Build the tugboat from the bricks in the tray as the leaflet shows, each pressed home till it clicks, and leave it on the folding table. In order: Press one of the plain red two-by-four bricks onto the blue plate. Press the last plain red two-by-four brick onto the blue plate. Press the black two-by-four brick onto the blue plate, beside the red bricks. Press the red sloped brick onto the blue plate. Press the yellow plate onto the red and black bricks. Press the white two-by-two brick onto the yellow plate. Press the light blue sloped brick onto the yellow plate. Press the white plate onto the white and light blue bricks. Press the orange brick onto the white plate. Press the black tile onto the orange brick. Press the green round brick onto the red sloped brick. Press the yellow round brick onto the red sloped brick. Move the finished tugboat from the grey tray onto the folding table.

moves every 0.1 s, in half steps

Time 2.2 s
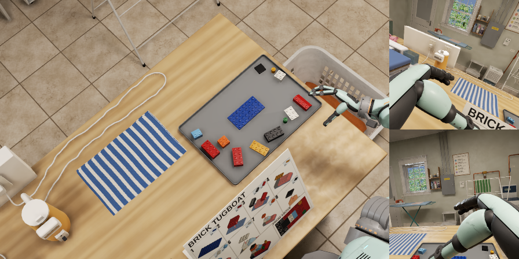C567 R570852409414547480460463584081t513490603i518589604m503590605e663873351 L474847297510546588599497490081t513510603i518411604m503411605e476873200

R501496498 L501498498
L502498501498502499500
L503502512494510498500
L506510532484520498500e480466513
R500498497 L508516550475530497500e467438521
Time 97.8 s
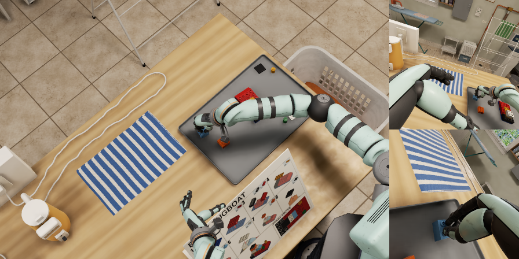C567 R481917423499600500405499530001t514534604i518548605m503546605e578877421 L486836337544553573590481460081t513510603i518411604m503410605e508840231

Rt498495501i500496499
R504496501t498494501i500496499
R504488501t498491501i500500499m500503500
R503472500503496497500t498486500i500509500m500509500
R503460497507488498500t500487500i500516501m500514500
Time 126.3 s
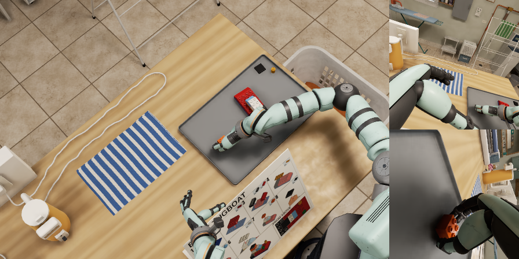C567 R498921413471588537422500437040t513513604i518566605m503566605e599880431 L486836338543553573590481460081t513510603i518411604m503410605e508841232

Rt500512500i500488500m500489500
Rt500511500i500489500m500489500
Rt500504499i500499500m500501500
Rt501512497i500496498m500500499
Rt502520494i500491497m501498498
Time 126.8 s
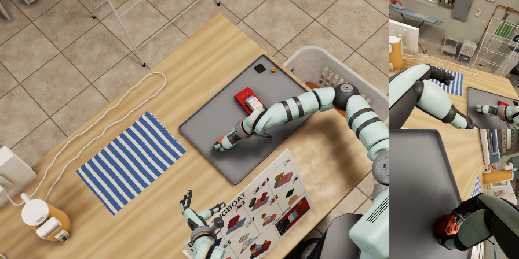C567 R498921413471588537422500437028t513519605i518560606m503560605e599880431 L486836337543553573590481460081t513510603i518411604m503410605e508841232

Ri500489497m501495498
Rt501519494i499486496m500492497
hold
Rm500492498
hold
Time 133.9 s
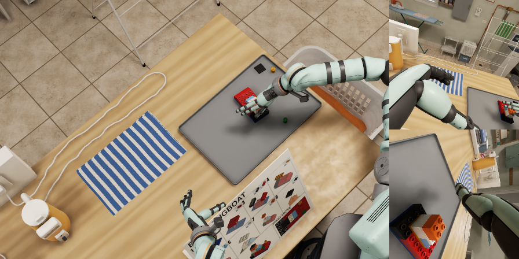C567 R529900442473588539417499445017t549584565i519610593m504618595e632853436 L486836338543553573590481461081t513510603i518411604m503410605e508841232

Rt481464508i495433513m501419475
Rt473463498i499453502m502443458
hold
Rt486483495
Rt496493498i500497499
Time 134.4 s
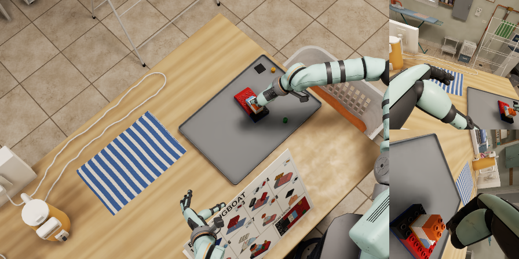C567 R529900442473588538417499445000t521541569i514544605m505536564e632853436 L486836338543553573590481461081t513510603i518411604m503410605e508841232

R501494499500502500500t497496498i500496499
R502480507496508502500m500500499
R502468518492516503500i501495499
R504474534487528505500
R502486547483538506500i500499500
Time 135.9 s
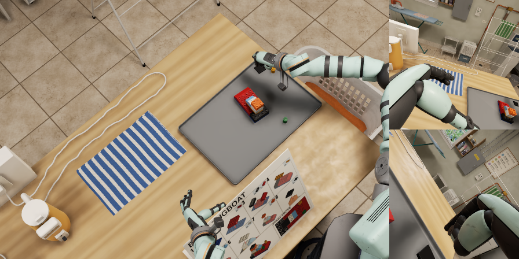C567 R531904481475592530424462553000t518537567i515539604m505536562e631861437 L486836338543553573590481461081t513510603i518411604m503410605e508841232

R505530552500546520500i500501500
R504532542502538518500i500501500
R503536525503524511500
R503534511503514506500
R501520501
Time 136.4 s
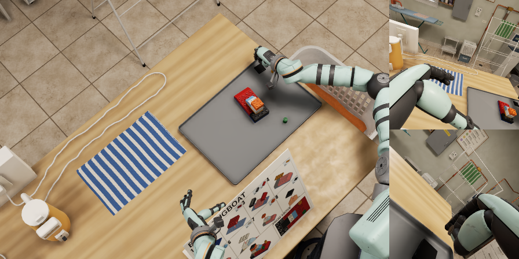C567 R531914492473589538448454572000t518537567i515540604m505536562e626875436 L486836338543553573590481461081t513510603i518411604m503410605e508841232

hold
hold
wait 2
R501496499
R501498499
R501510499
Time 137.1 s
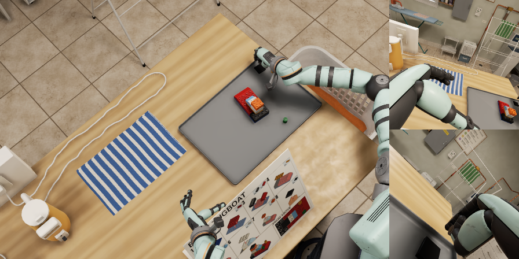C567 R531915492473588538449453572000t518537567i515540604m505536562e626877436 L486836338543553573590481461081t513510603i518411604m503410605e508841232

R501522501500502500500
R501524501
R501522499
R503516497
R503516497i499503501
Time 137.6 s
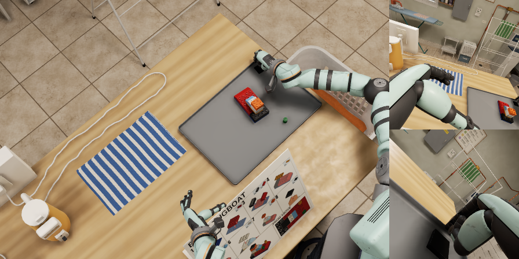C567 R531920492473588539450453572000t518537567i514542605m505536562e625881435 L486836337543553573590481460081t513510603i518411604m503410605e508841232

R503516497i499502501
R506514494
R510514490
R514512486i501495499
R514508486
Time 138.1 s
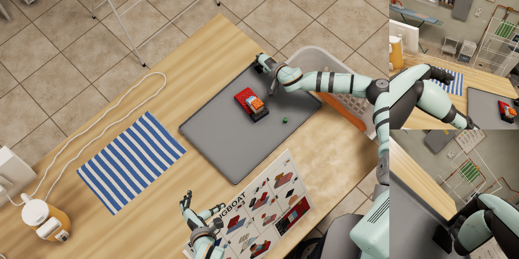C567 R533922489473588539449453572000t518537567i513548607m505536562e628881435 L485836337544553573590481460081t513510603i518411604m503410605e508841232

R510502490i502490497
R507494493i501496499
hold
hold
hold
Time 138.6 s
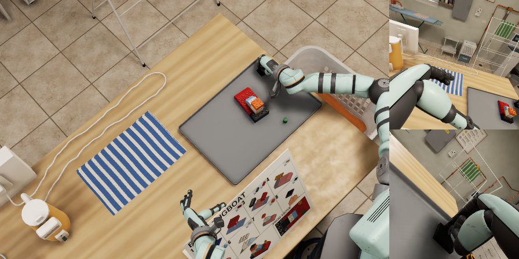C567 R534923488473588538449453572000t518537567i515540605m505536562e629881435 L486836338543553573590481460081t513510603i518411604m503410605e508841232

R499488499
R500476500
R501460499e499474507
R500454497
R501468496
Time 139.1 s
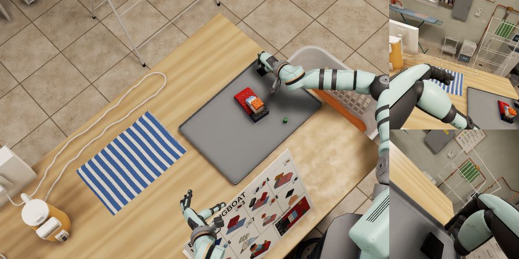C567 R534916489473588538449453572000t518537567i515540605m505536562e629876436 L486836338543553573590481460081t513510603i518411604m503410605e508841232

hold
hold
hold
R501496499t500500502i499503501
Rt500499514i498515503
Rt497485532i497530504
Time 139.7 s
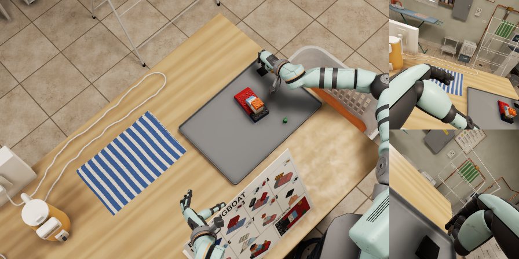C567 R534915489473588538449453572000t518537570i514543606m505536562e630875436 L486836338543553573590481460081t513510603i518411604m503410605e508841232

Rt496461535i499538501
Rt496457523i500536497
Rt498466508
Rt499481498i500514496
hold
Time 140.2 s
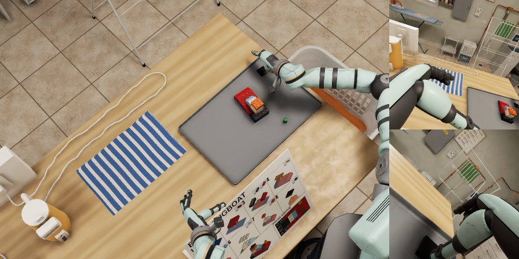C567 R534915489473588538449453572053t513494604i513583606m505536562e630875436 L486836338543553573590481461081t513510603i518411604m503410605e508841232

hold
hold
hold
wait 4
R503486494491500495500t500509500i500495499
R504478493481502488500t500513496i500489492
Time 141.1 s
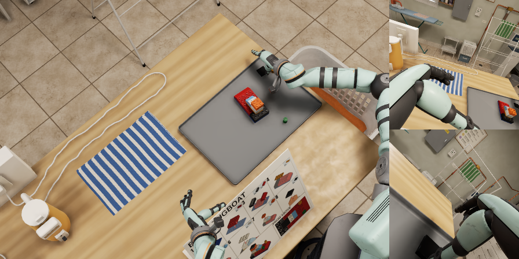C567 R534914488475590536449456574057t513491603i513585605m505536562e629874436 L486836338543553573590481461081t513510603i518411604m503410605e508841232

R505482491473502482500t500517489i500488490
R507492490467504477500t500513488i500489487
R508498489466504475500t500510491i500492492
R507504487466502478500t500506500i500494499m500500499
R504514490474502484500t500499500i500500499m500501500
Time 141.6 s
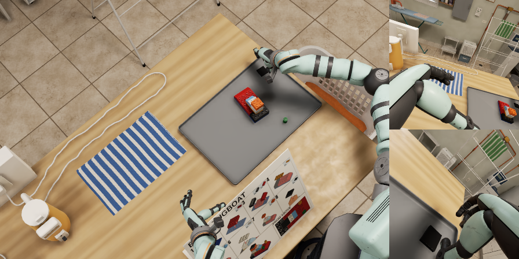C567 R536914485495600508445491583028t513511592i513567592m505536562e622868437 L486836338543553573590481461081t513510603i518411604m503410605e508841232

R503518491484502490500t500502498i500498499
R503510494491500495500t501512495i502489495m500500499
Rt500499498i500501499m500499500
Rt500502499i500499499
Rt499495500i499505501m500500501
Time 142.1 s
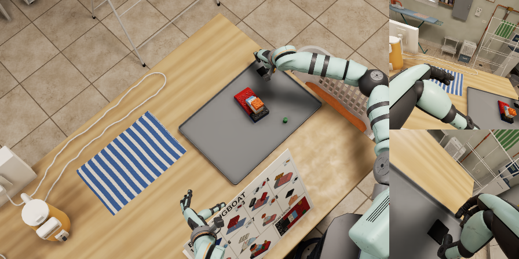C567 R537917484500600500445500584023t513514590i513564591m505536562e619870437 L486836338543553573590481460081t513510603i518411604m503410605e508841232

Rt500498500
hold
R501500496
R501516496
R501530499501502501500
R501532499
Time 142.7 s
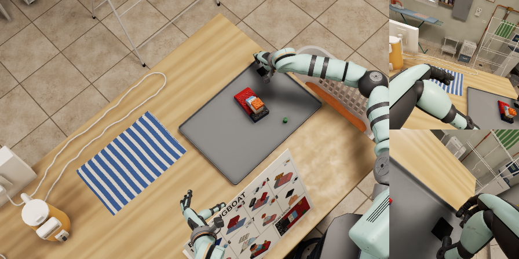C567 R537921484500600500446500584026t513513590i513566591m505537563e619872437 L486836338543553573590481461081t513510603i518411604m503410605e508841232

R501526499
R503520497
R501514496
R501506496
hold
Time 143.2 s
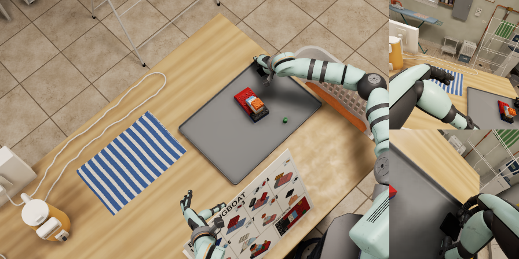C567 R537926484499600500446499584025t513513590i513566591m505537563e619874436 L486836337543553573590481460081t513510603i518411604m503410605e508841232

Rt501504500i501495500
hold
hold
Ri500496501
Ri500496501
Rt500501501i500496501
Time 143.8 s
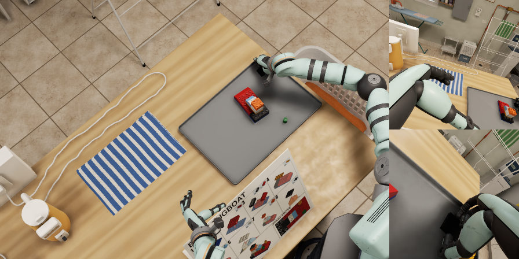C567 R537926484499600500446499584019t514517590i514560591m505537563e619874436 L486836337543553573590481460081t513510603i518411604m503410605e508841232

Rt500497501i501496501
Rt500501500i500499500
Rt500505499i500496499m500500498
Rt501510498i501494498m500500497
Rt501510498i501492497
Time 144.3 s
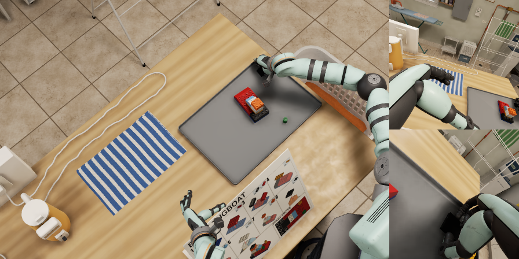C567 R537926484499600500446499584017t514518590i514558590m505537560e619874436 L486836337543553573590481460081t513510603i518411604m503410605e508841232

Rt501510498i501491497m500500497
Rm500500497
hold
hold
R501496501i502490497m500500497
R501490501
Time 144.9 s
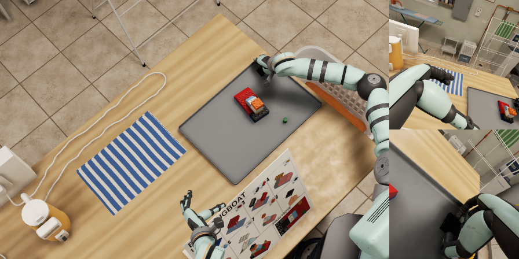C567 R537926484500600500446500584016t514519591i514559591m505537556e619874436 L486836338543553573590481461081t513510603i518411604m503410605e508841232

R501478499
R503466494m500500498
R501456482506500503500
R498450468511500508500
R496450452520500517500m500501499
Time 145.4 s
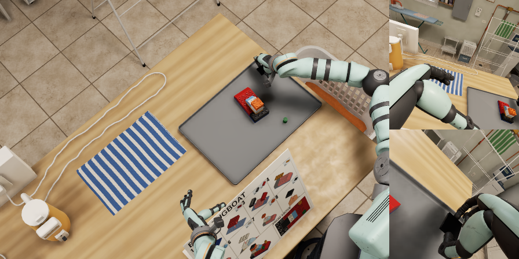C567 R536916480495600507447491584016t514519591i515558591m505537554e622870437 L486836338543553573590481460081t513510603i518411604m503410605e508841232

R494450436524500521500
R490450424517498517500
R485450414507498510500
R485452411500498503500
R484456413494498497500
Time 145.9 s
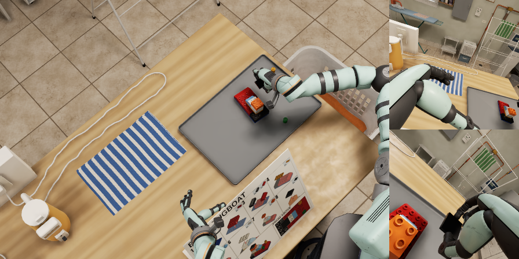C567 R532903458485597517447477582016t514519591i515558591m505538553e627864437 L486836338544553573590481460081t513510603i518411604m503410605e508841232

R483464420483498489500
R484474430476498479500
R488490444478498479500
R492506459484498482500
R498516479
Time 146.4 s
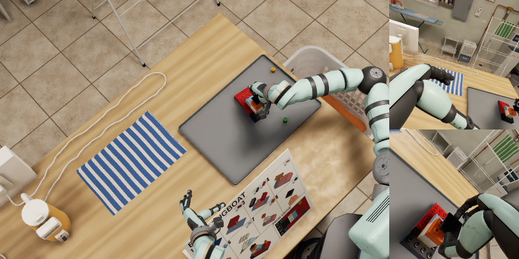C567 R529901443500600501444499583016t514519591i515558591m505538553e617865437 L486836338543553573590481461081t513510603i518411604m503410605e508841232

R501518493497500497500
R503512497
hold
hold
hold
R500500500500502503500
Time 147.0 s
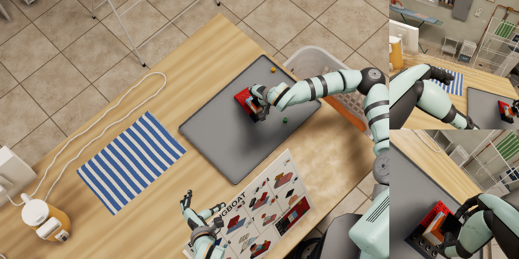C567 R529904442500600500445500583016t514519591i515558591m505538553e616866437 L486836338543553573590481461081t513510603i518411604m503410605e508841232

R500504503499504507500
R501504501
R501502499
R501500499
R501500499
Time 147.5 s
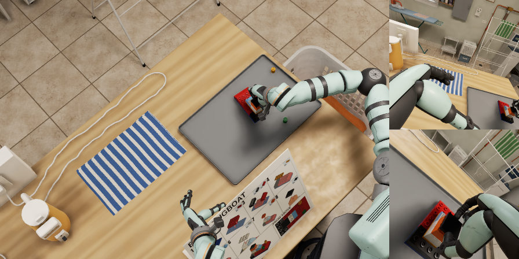C567 R529906443497600499446499584016t514519591i515558591m505538553e617867437 L486836338543553573590481461081t513510603i518411604m503410605e508841232

hold
hold
R503494497
R503492497
R503492497503500500500
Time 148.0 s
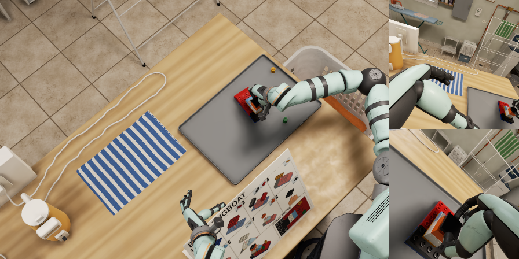C567 R529905443497600500446499584016t514519591i515558591m505538553e617867437 L486836338543553573590481461081t513510603i518411604m503410605e508841232

R503494497504500498500
R503498497504502498500
hold
R501500499
R501502499
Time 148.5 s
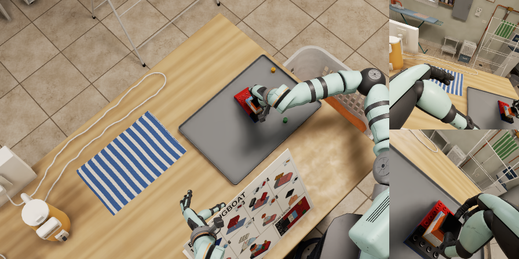C567 R529906443498600502446497584016t514519591i515558591m505538553e616867437 L486836338543553573590481460081t513510603i518411604m503410605e508841232

hold
hold
hold
R500494497500498497500t501505498i500495498
R500492497498498496500t500499500i500499500
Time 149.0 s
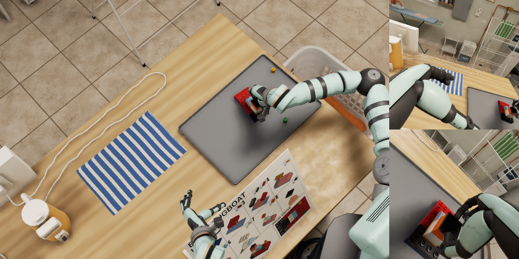C567 R529905443500600501446499584016t514519591i515559591m505538553e616867437 L486836338543553573590481461081t513510603i518411604m503410605e508841232

R501492499i500501500
R501492499t499498500i500502500
R503486497t499497500i500503500
R503482497t500503500i499497500m500499510
R501486499t501505500i500495500
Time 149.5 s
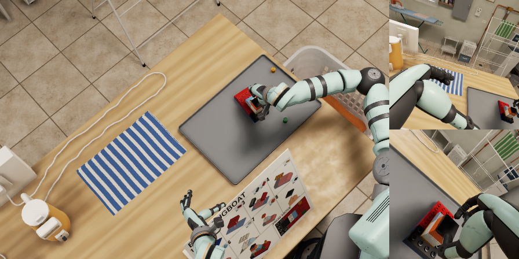C567 R529903443500600501446499584017t514518591i514559592m505536557e616866437 L486836338543553573590481460081t513510603i518411604m503410605e508841232

R501492499t501509500
Rt501504500i501495500
R501498499500498500500i500496500
hold
R503498497t500501500i500498500
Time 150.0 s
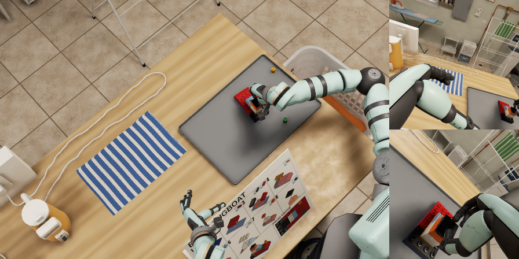C567 R529903443500600501445499583009t515523591i515553592m505537563e616866437 L486836338543553573590481460081t513510603i518411604m503410605e508841232

R503498497497498500500t500503500
R501500499t500502500
R501504499t500507497i501492497m500500498
R501508499t500501500i500499500m500500499
R501510499t500503498i501496498
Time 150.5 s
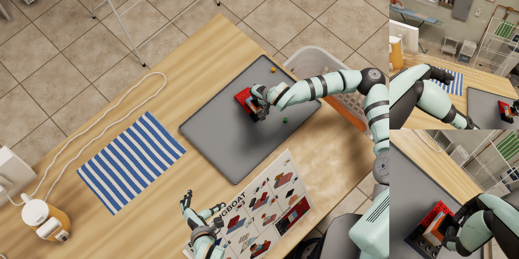C567 R529905443500600500444500583001t515528590i515548590m505536561e616867437 L486836338543553573590481461081t513510603i518411604m503410605e508841232

R503510497t500498501i499504501m500500501
R503514497i499504502
R501516499i499505503
R500514500t500497502i499505503
R500516500t500496503
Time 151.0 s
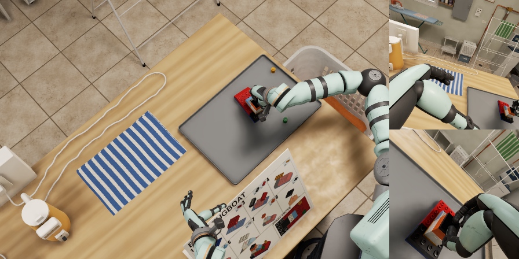C567 R529906443499600500444499583001t515529589i516549589m505536562e616868437 L486836337543553573590481460081t513510603i518411604m503410605e508841232

Ri499506504
Ri499507505
Rt500495504
Ri498508505
Rt500494504
Rt500494504i498509505
R501514499t500491504i497512505
R501500499t500485504i497518504
R501484501t500483504i497519504
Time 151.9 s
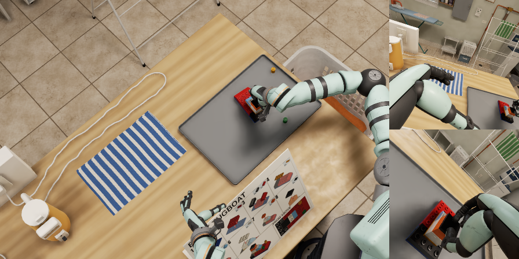C567 R529905442500600500444500583009t514524591i514555592m505536562e616867437 L486836337543553573590481460081t513510603i518411604m503410605e508841232

R501470501t500486502i498515502
R504460498t500498499i500501499
R506472497t500506498i501492498
R504486496t500508498i502490498
Rt500506498
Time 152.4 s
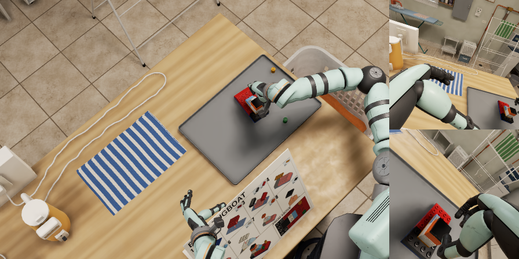C567 R529899443500600500444500583019t514517592i514562592m505536562e616864437 L486836337543553573590481460081t513510603i518411604m503410605e508841232

R499498499
hold
hold
hold
Rt500498502i499503504m500500503
